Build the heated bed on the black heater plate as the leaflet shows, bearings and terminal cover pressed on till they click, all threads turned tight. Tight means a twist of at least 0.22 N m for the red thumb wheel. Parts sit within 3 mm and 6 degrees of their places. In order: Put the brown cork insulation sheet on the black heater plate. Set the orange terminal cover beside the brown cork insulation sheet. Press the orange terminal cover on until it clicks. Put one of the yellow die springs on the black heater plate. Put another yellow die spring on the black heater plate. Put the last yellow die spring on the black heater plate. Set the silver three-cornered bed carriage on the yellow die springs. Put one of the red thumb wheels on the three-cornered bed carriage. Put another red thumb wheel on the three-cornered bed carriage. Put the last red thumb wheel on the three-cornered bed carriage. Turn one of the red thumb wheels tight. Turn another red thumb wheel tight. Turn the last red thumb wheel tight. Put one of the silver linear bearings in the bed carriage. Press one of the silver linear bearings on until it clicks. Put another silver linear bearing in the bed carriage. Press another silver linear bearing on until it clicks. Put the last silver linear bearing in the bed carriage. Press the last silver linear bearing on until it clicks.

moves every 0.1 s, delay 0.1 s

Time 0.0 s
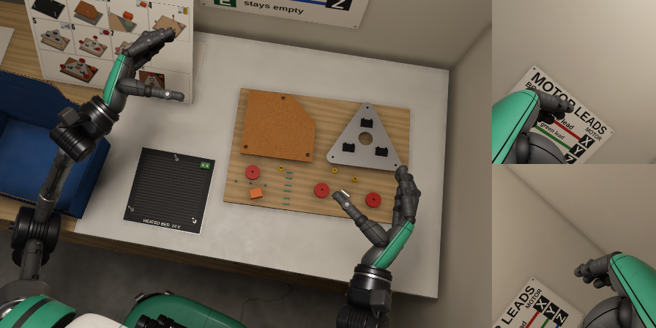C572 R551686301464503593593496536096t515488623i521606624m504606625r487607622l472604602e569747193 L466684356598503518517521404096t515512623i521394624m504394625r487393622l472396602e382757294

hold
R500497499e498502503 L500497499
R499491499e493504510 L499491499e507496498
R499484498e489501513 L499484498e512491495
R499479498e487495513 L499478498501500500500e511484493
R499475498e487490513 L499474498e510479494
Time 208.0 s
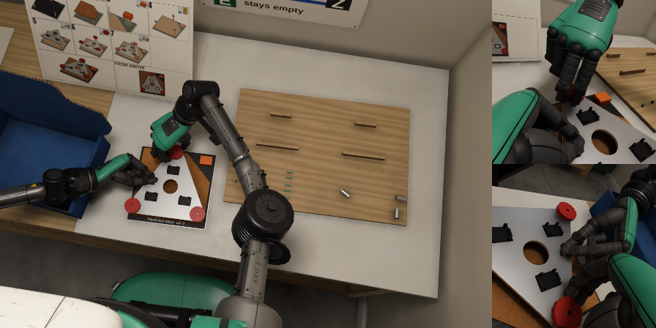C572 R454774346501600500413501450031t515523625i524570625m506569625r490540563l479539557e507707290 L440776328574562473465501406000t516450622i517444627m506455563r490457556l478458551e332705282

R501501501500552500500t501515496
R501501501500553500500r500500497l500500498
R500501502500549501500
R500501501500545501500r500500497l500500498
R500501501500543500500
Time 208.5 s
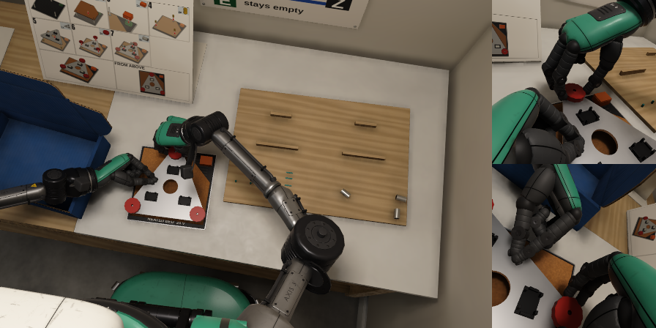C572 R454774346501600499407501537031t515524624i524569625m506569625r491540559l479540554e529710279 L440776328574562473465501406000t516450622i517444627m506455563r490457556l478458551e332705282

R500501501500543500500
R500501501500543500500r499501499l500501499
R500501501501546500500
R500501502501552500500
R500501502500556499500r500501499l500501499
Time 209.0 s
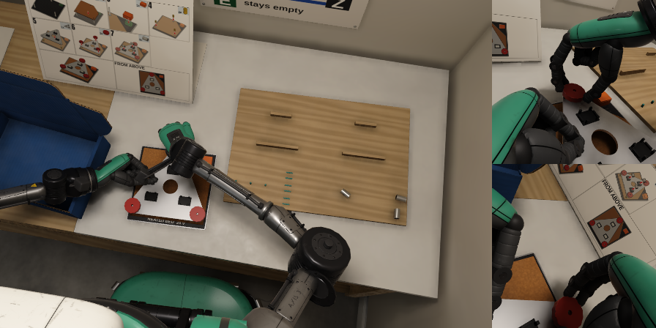C572 R454774346499600500463500593030t514524624i524569625m506569625r490541557l479541552e532714274 L440776328574562473465501406000t516450622i517444627m506455563r490457556l478458551e332705282

R500500502500557499500
R500500502500558499500
R500501502500558499500t502515497r500502499
R500500502499547499500e454507511
R500500501499525498500
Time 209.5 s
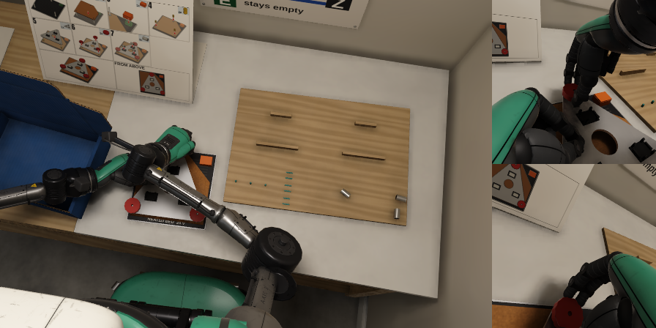C572 R454773346498600501561500579031t514523624i524569625m506568625r490543556l478542551e512726276 L440776328574562473465501406000t516450622i517444627m506455563r490457556l478458551e332705282

hold
R501500501499501499500
Li509547469
Rt502509499i499496500m500496499
Rt500501500i500499500m500499500
Rt500499500i500501500m500501500
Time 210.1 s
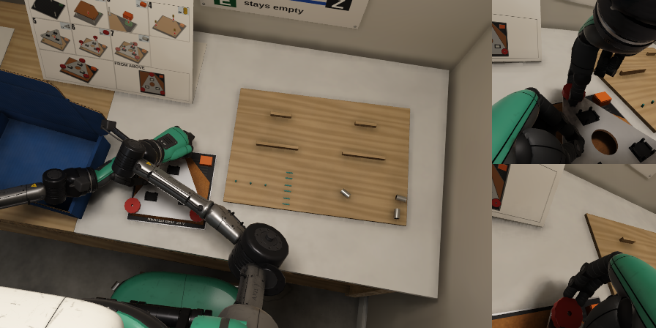C572 R454773346500600501571500571032t514522625i524569626m506569625r490543556l478542551e505726278 L440776328574562473465501406000t516450622i517444627m506455563r490457556l478458551e332705282

Rt500499500i500502500m500502500
Rt500499500i500502500m500503500
Rt500498500i500503500m500503500
Rt500496500i500503500m500504500
hold
Rt500499500r500498504l500499503
Rt501501500i500501500r500499503
R500499501500490500500r500498507l501498506
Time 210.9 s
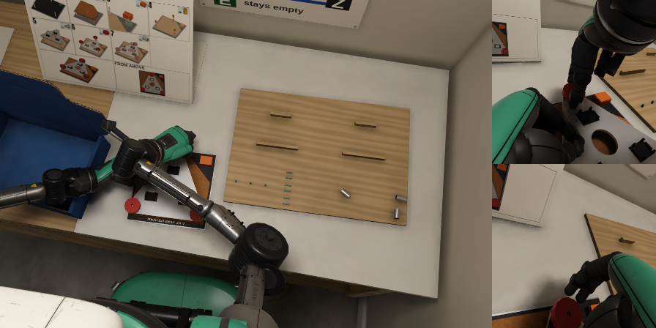C572 R454773346500600501571500571042t514517625i524574626m506574626r490543557l478541551e505726278 L440776328574562473465501406000t516450622i517444627m506455563r490457556l478458551e332705282

R500495502500468500500i500501500m501501500r500500504l500499504
R500493502500451500500r500500504l500500503e548488493
R501494502500444501500r500500502l500500502e551483491
R501497501499443501500r500500502e546480491
R500499500499443501500
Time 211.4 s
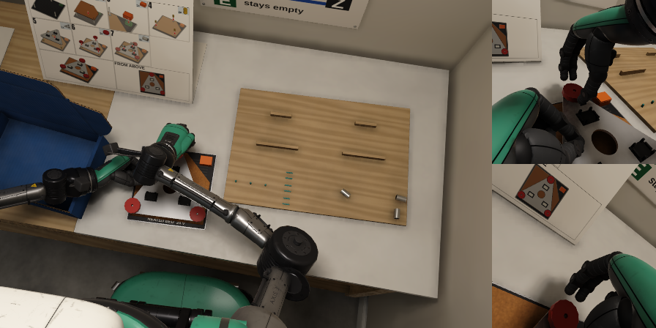C572 R454771347500600500517500599042t515518625i524575626m507575626r490542563l478540557e521722275 L440776328574562473465501406000t516450622i517444627m506455563r490457556l478458551e332705282

R499499501500445501500r500499501l501500501
R500499502500450501500r500499501e519473505
R501500502500455501500l500500501
R501500503500457501500r500500501
R500500502499457501500r500500501
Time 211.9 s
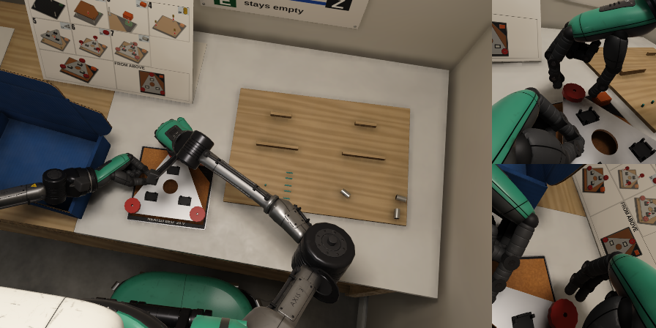C572 R454771346502600499429501571042t515518625i524575626m507575626r490541565l479539559e534709276 L440776328574562473465501406000t516450622i517444627m506455563r490457556l478458551e332705282

R500500502499455501500
R500501502499452501500
R499502501499449501500
R499505501499446501500
R499507501499448501500t500504500i500497500m500497500
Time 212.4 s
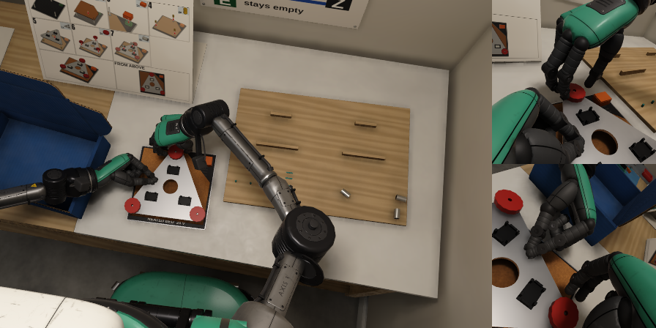C572 R454772346501600500400501493042t515518625i524575626m507575626r490541566l478539559e523708284 L440776328574562473465501406000t516450622i517444627m506455563r490457556l478458551e332705282

R499505500499467500500t500506500i500494500m500494500
R499502500499487500500t500506500 Li509547469
Rt500501500i500494500m500494500
R500500501i500499500m500494500
Rt500505499i500498499m500498499
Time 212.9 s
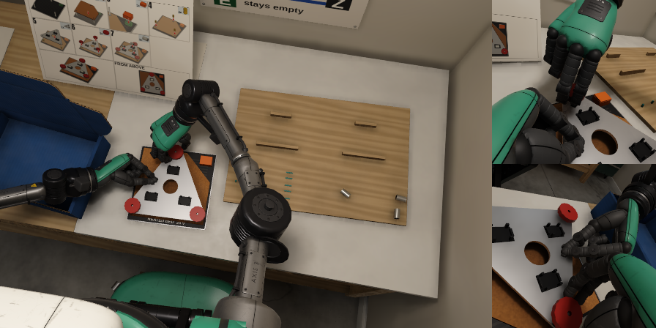C572 R454774346500600499416499446034t515521625i524569626m507570626r490541566l478539559e506706290 L440776328574562473465501406000t516450622i517444627m506455563r490457556l478458551e332705282

Rt501512498i499496499m500497498r500500498l501500499
Rt501517496i499493498m499495497r500500497l501500497
R500500501500504500500t501518496m499493498
R500501501500523499500i499492498r500500497e532504490
R500501502500544499500t502516496r500500497l500500498
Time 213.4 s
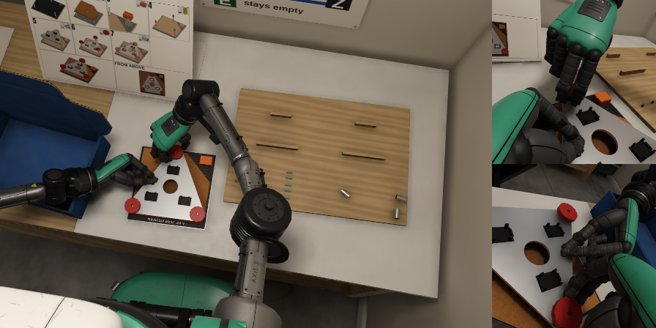C572 R454774346500600499415500448031t515523625i524569625m506569625r490540564l479539557e506706290 L440776328574562473465501406000t516450622i517444627m506455563r490457556l478458551e332705282

R500501501500553500500l500500498
R501501502501553501500m500493497r500500497l501501498
R500501502501549501500l501501498
R500501501500545501500r500500497l500501498
R500501501500543501500
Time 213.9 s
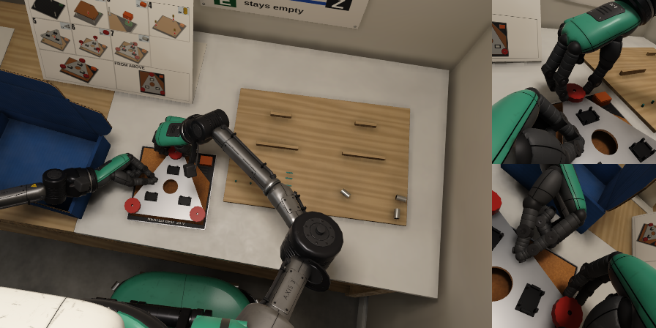C572 R454774346501600499405501531031t515523624i524569625m506569625r491540560l479540554e530709279 L440776328574562473465501406000t516450622i517444627m506455563r490457556l478458551e332705282

R500501501500542500500t501515497r499501498l500500498
R500501501500542500500
R500501502500545500500
R500501502500551500500m500492498r500501499l500501499
R501501502500555499500
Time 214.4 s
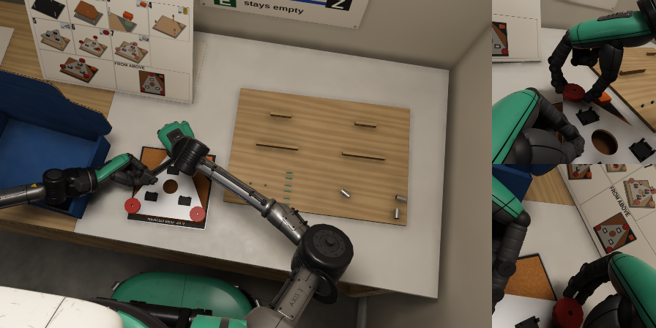C572 R454774346499600499455500589031t514523624i524568625m506569625r490541557l479541552e533713275 L440776328574562473465501406000t516450622i517444627m506455563r490457556l478458551e332705282

R501501502500557499500
R501501502500558499500r500502499
R501500502499558499500e447513512
R501500501499547499500
R500500501499525498500
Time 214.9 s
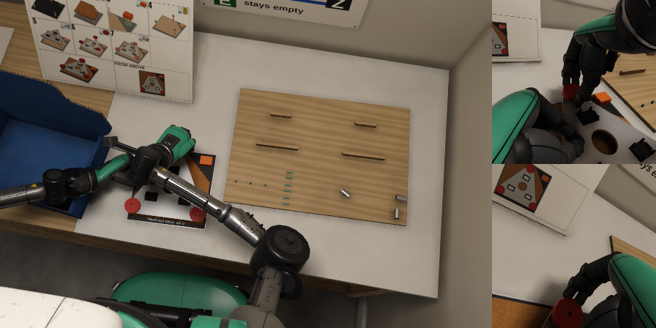C572 R454773347498600501553500585031t514522625i524568625m507569625r490543556l478542551e513724277 L440776328574562473465501406000t516450622i517444627m506455563r490457556l478458551e332705282

R501501500499508498500t503517496i499494499
Rt503514497i499495499m499494498
Rt503512497i499496499m500495498
R500500501t501507499i499497499m500497499
Rt499501500i500499500m500499500
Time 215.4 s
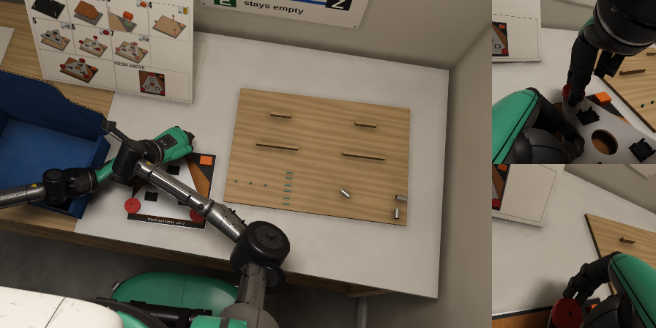C572 R454773346500600501571499571031t515522625i524568625m506569625r490543556l478542551e506725278 L440776328574562473465501406000t516450622i517444627m506455563r490457556l478458551e332705282

Rt499499500i500501500m500501500
Rt499499500i500501500m500502500
R500501501t500498500i500502500m500502500
Rt500498500i500502500m500503500
Rt500497500i500505500m500504500r500499502l500499501
Rt500499500r500498506l500498505
Rr500498504l500499504
Rr500497504l500499503 Li509547469
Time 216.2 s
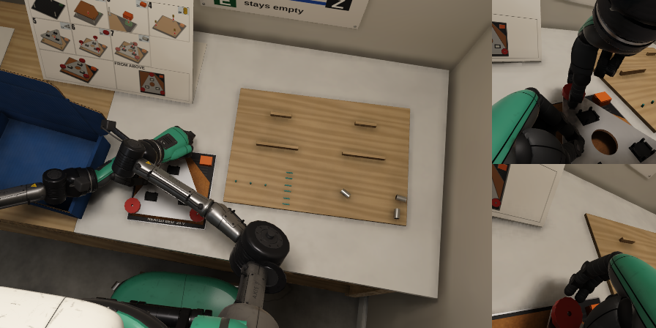C572 R454773346500600501571499571042t514518625i524574625m507574626r490542558l478540552e506725279 L440776328574562473465501406000t516450622i517444627m506455563r490457556l478458551e332705282

R500498502500490500500r500498504l500500502
R500494502500468500500
R501493502500450500500l501500502e549487492
R501495501499444501500r500500502e551482491
R501497500499443501500l500500502e546480491
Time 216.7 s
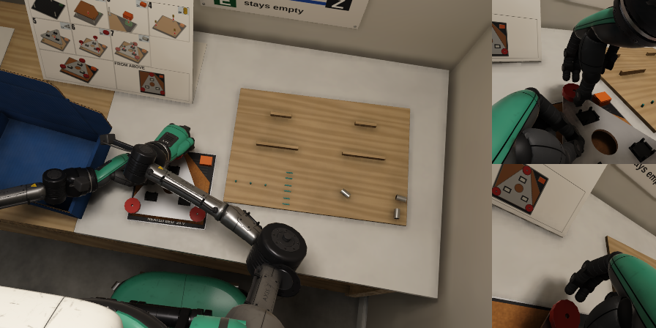C572 R454772347500600501537499593042t514518625i524575625m507575626r490539564l478540557e517722277 L440776328574562473465501406000t516450622i517444627m506455563r490457556l478458551e332705282

R500499500500443501500r500501501l500500502
R500500501500445501500r500501501
R500500502500450501500e518473505
R500500502500455501500
R501499502499458501500
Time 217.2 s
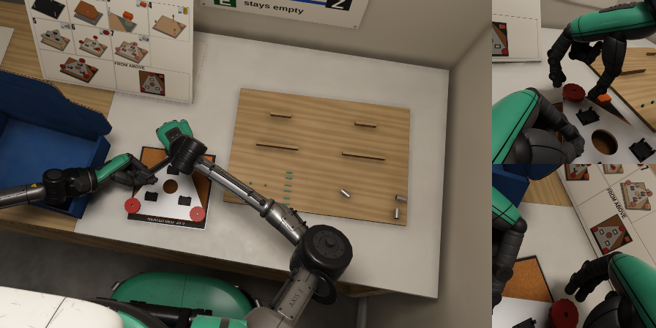C572 R453771346501600500441501581042t514518625i524575625m507575626r490540566l478540559e534711275 L440776328574562473465501406000t516450622i517444627m506455563r490457556l478458551e332705282

R501500502499458501500
R500500503499457501500
R499501502499453501500
R499502501499450501500
R499505501499447501500
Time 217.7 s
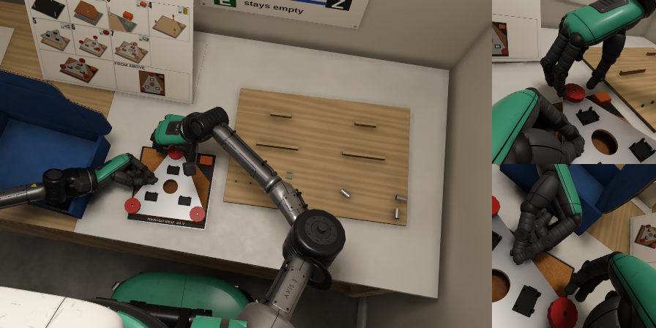C572 R454772346502600499401502514042t514518625i524575625m507575626r490540566l478540559e527707282 L440776328574562473465501406000t516450622i517444627m506455563r490457556l478458551e332705282

R499508501499447501500t501504500i500497500m500497500
R499505500500464500500t501506500i500495500m500494500
R500502500500485500500t501506500i500495500
Rt500501500i500495500m500494500
Ri500494500m500497500
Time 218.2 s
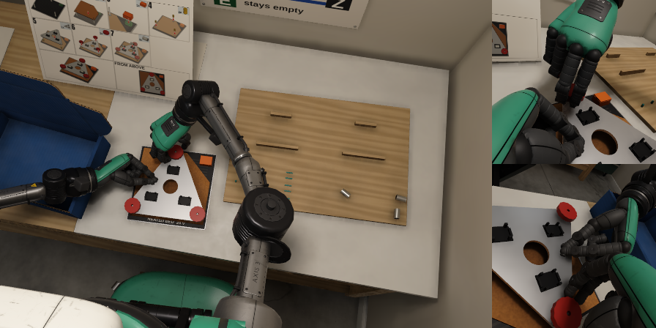C572 R454774346500600500416500446034t515522625i524571625m507570626r490540566l478540559e507706290 L440776328574562473465501406000t516450622i517444627m506455563r490457556l478458551e332705282

Rt500504499i499498500m500498499
Rt501511498i499498499m500497498r500500498l501500499
Rt501516496i499495498m500494497r500500497l501500497
R500501501500503499500t501517496i499493498m500493497
R500501501500521499500r500500497e527502492
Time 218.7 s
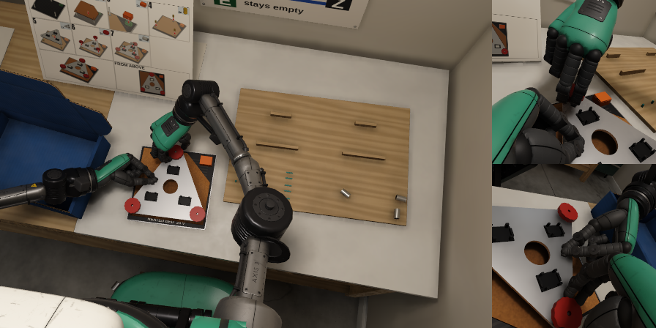C572 R454774346500600500416500446031t515523624i524569625m506569625r490540564l479540558e506706291 L440776328574562473465501406000t516450622i517444627m506455563r490457556l478458551e332705282

R500501501500542500500r500500497l500500498
R501501501500552501500m499493498l500500498
R501501502500553501500r500500497l500500498
R500501502500549500500r500500497l500501498e535495482
R500501501500545500500
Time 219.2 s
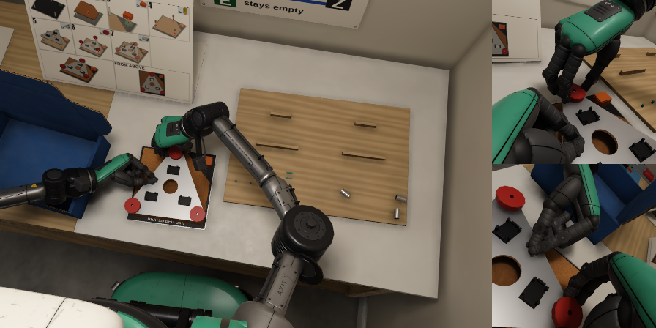C572 R454774346501600499401501512031t514524624i524569625m506569625r490540560l479540555e526708282 L440776328574562473465501406000t516450622i517444627m506455563r490457556l478458551e332705282

R500501501500542501500t502515497r500501498l500501498e517501488
R500501501500541501500
R500501501500541500500 Li509547469
R500501502500544500500r499501499l500501499
R500501502500550500500
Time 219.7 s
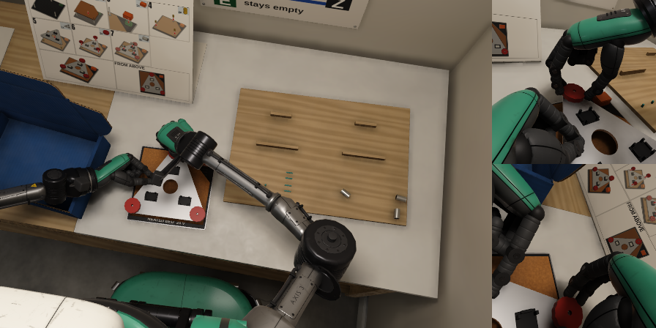C572 R454774346500600499444501583031t514524624i524569625m506569625r491541557l478541552e533711275 L440776328574562473465501406000t516450622i517444627m506455563r490457556l478458551e332705282

R500501502500555499500
R500501502500557499500r500501499
R500501502500558499500
R501501502500558499500e449514512
R501501501500551499500
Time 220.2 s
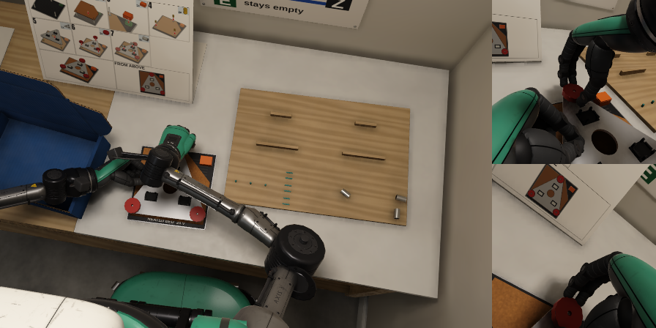C572 R454774346498600500531500595031t514523625i524569625m506569625r490542556l478542551e519721277 L440776328574562473465501406000t516450622i517444627m506455563r490457556l478458551e332705282

R500500501499530498500
hold
hold
Rt503514497m500494499r500501500
Rt501506499i500497499m500497499
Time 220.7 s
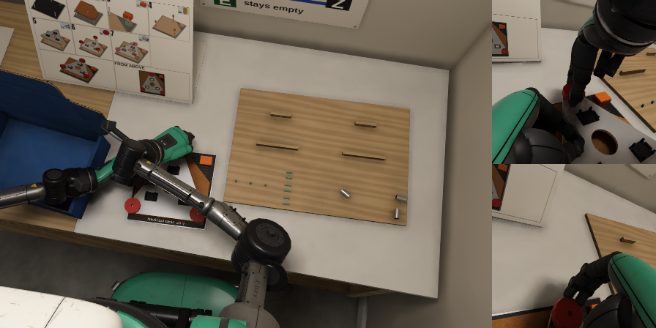C572 R454773346500600501571500571031t514523625i524569625m506569625r490542556l478542551e507724279 L440776328574562473465501406000t516450622i517444627m506455563r490457556l478458551e332705282

Rt499500500i500501500m500500499r500499500
Rt500499500m500501500r500499500
Rt500499500i500502500m500502500
Rt500498500i500502500m500502500
Rt500496500i500504500m500504500
Rm500504500r500500503l501498502
Rt501498500i500503500r500499504l500499502
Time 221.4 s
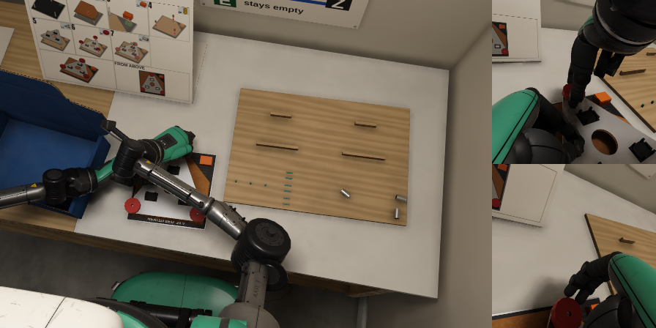C572 R454773346500600501571500571039t514519625i524573625m506573625r490542556l478542551e506723280 L440776328574562473465501406000t516450622i517444627m506455563r490457556l478458551e332705282

R500501501t501500500r500499507l500498505
hold
R500498502500484500500r500499504
R500494502500461500500r500500502l500500502
R501493502500447500500r500500502e551485491
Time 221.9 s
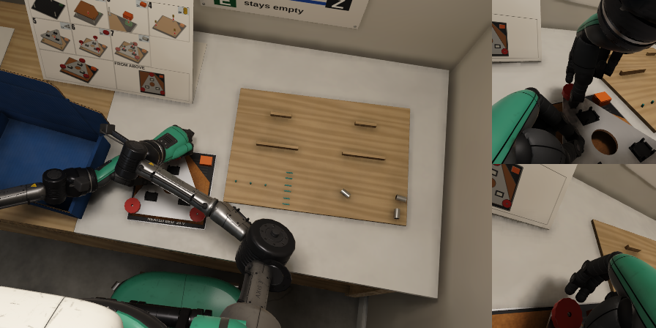C572 R454773347500600501558499581042t515518625i524575625m506575625r490540564l478539557e509723279 L440776328574562473465501406000t516450622i517444627m506455563r490457556l478458551e332705282

R501495501500443501500l501500502e550480491
R501498500499443501500e544478491
R500500500499443501500
R500499501500447501500l500500501
R500499501500453501500e515474505
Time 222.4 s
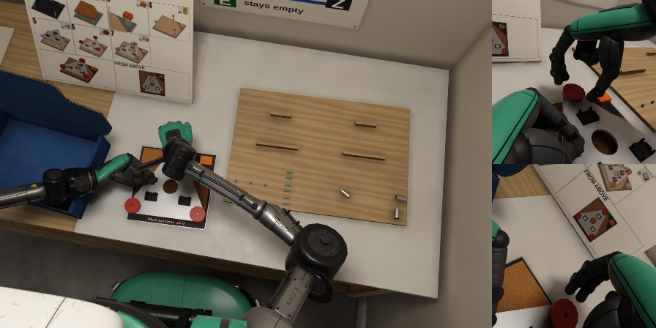C572 R454771346501600499460501592042t515518625i524575625m506575625r490540566l479539559e531714275 L440776328574562473465501406000t516450622i517444627m506455563r490457556l478458551e332705282

R500499502500457501500 Li509547469
R501499503500459501500
R500500502499459501500
R500501502499458501500
R499501502499454501500
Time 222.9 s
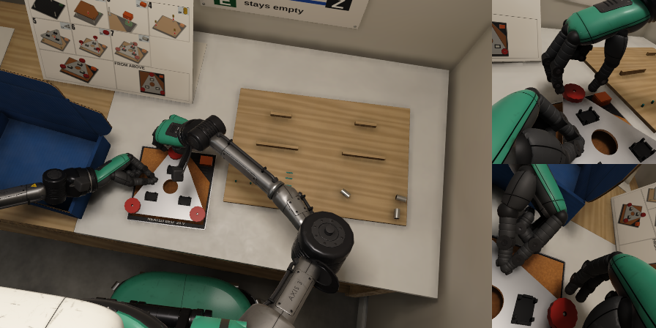C572 R454771346502600499407502537042t515518625i524575625m506575625r490540566l479539559e533705279 L440776328574562473465501406000t516450622i517444627m506455563r490457556l478458551e332705282

R499503501499450501500
R499506501499446501500
R500508500499448500500t500504500i500497500m501497500
R499505500500467500500t500506500i500495500m501495500
R500502501500487500500t500506500m500495500
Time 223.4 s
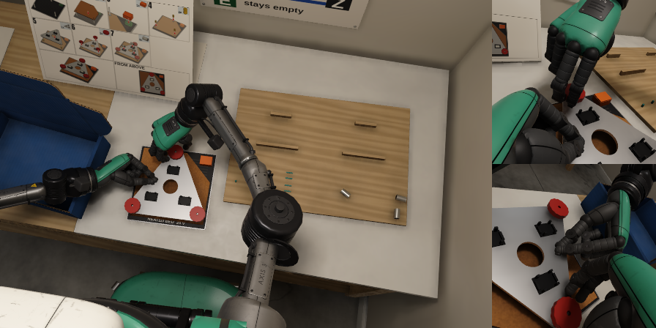C572 R454774346500600499413500450039t515520625i524573625m506573625r490540566l479539559e511706289 L440776328574562473465501406000t516450622i517444627m506455563r490457556l478458551e332705282

Rt500501499i500495500m500495500
Ri500495500m500495500
R500501501t500502500i499500500m500499500
Rt501509499i499499499m500498499
Rt501515497i499497499m500496498r500500497l500500497
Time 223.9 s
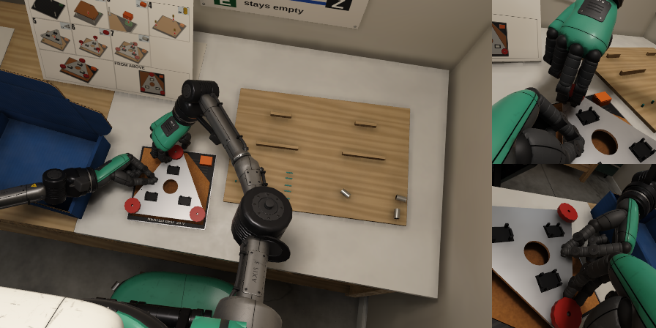C572 R454774346500600500416500446034t515521625i524569626m506569626r490540566l479539559e506705291 L440776328574562473465501406000t516450622i517444627m506455563r490457556l478458551e332705282

R500501501500504500500t501517496i500494498m500494497l501500497
R500501501500523500500i500493499r500500497e530503491
R500501501500544500500m499493498r500500497l501501498
R500500501500553500500t502515497l500500498
R500501501500553500500r500500497l500500498e545499478
